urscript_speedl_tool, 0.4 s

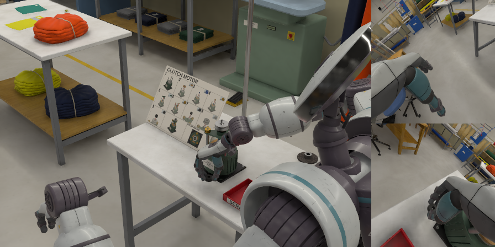R 88 1106 1524, 2 100 0, -93 1 38, 21, tips 22 36 153, 34 76 155, 9 79 154. L -349 923 982, 0 100 0, 69 0 -73, 119, tips 21 14 152, 30 -130 154, 6 -130 154. Base. Camera 1924, 0 49 87, 100 0 0

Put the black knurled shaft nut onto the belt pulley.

speedl(in_tool([-0.001, -0.001, -0.065, 0.00, 0.00, 0.00]), a=5) # right
rq_move(242) # right
set_thumb([0.000, 0.000, 0.000]) # right
set_index([0.000, 0.000, 0.000]) # right
set_middle([0.000, 0.000, 0.000]) # right
speedl(in_tool([0.000, 0.000, 0.000, 0.00, 0.00, 0.00]), a=5) # left
rq_move(0) # left
set_thumb([0.000, 0.000, 0.000]) # left
set_index([0.000, 0.000, 0.000]) # left
set_middle([0.000, 0.000, 0.000]) # left
set_base([0.000, 0.000, 0.000])
